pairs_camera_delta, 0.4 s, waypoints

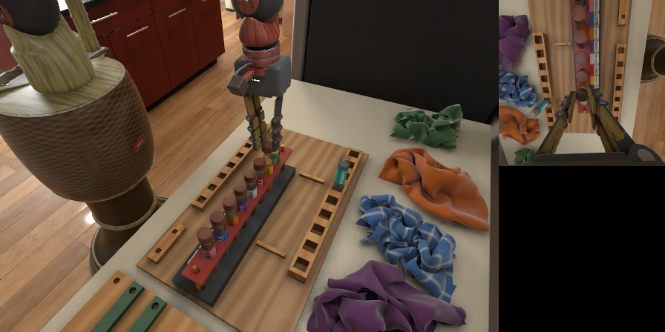R 38 -56 627, 9 74 67, -87 -27 42, 24. Camera 595, -4 -71 -70

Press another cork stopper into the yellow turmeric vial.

position x=+0 y=+16 z=+18 grip=-9
